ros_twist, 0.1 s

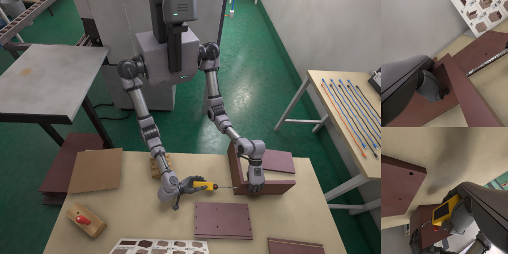R 600 -30 849, 40 92 0, -58 25 -77, 33, tips 1 23 122, 22 68 125, 5 75 125, -13 72 122, -32 66 109. L 688 184 868, 14 -5 -99, -91 39 -15, 11, tips 11 -35 123, 22 -61 125, 5 -61 125, -12 -62 122, -32 -64 109. Base. Camera 891 -275 1855, -55 27 -79, 40 92 3

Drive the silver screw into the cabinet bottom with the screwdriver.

right_twist: {linear: {x: 0.000, y: 0.000, z: 0.000}, angular: {x: 0.00, y: 0.00, z: 0.00}}
right_gripper: {position: 0.019}
right_thumb: {thumb_x: 0.000, thumb_y: 0.000, thumb_z: 0.000}
right_index: {index_x: 0.000, index_y: 0.000, index_z: 0.000}
right_middle: {middle_x: 0.000, middle_y: 0.000, middle_z: 0.000}
right_ring: {ring_x: 0.000, ring_y: 0.000, ring_z: 0.000}
right_little: {little_x: 0.000, little_y: 0.000, little_z: 0.000}
left_twist: {linear: {x: 0.000, y: 0.000, z: 0.000}, angular: {x: 0.00, y: 0.00, z: 0.00}}
left_gripper: {position: 0.000}
left_thumb: {thumb_x: 0.000, thumb_y: 0.000, thumb_z: 0.000}
left_index: {index_x: 0.000, index_y: 0.000, index_z: 0.000}
left_middle: {middle_x: 0.000, middle_y: 0.000, middle_z: 0.000}
left_ring: {ring_x: 0.000, ring_y: 0.000, ring_z: 0.000}
left_little: {little_x: 0.000, little_y: 0.000, little_z: 0.000}
cmd_vel: {linear: {x: 0.000, y: 0.000}, angular: {z: 0.00}}
